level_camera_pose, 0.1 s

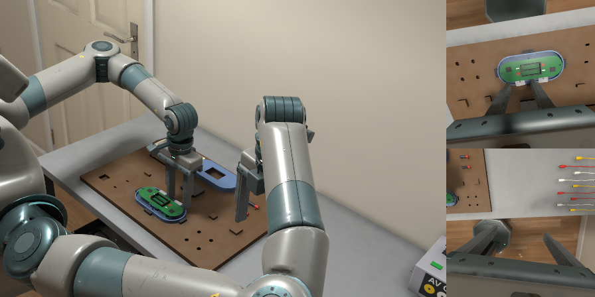R 120 668 746, 0 100 0, 59 0 -81, 128. L -66 908 1149, 0 100 0, -73 0 68, 54. Base. Camera 945, 3 54 84, 100 -6 0
R530667436500600500559500419128 L483727537500600500427500568054 B500500500

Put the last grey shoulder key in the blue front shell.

L484724537500600500427500568060
